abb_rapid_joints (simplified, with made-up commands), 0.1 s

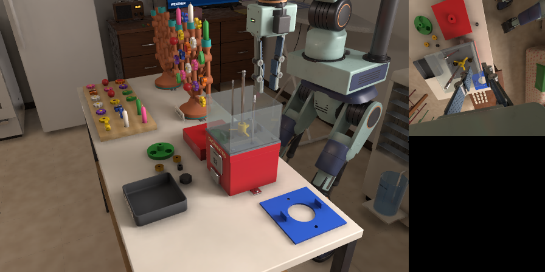R joints -7 21 20 97 -8 63 -52, 477 189 263, 1 1 -100, -99 16 -1, 30. Torso joints 308. Base. Camera 1033 771 578, -46 -73 -51, -84 55 -3
MoveAbsJ [-6.8,20.8,20.2,97.0,-7.8,63.0,-51.6], v10, fine, tool0;
g_MoveTo 30.0;
Set_torso [308.2];
Set_base [0.0,0.0,0.0];

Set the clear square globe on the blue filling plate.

MoveAbsJ [-6.8,21.1,20.2,97.3,-7.9,62.4,-51.5], v20, fine, tool0;
Set_base [-0.2,0.0,0.0];
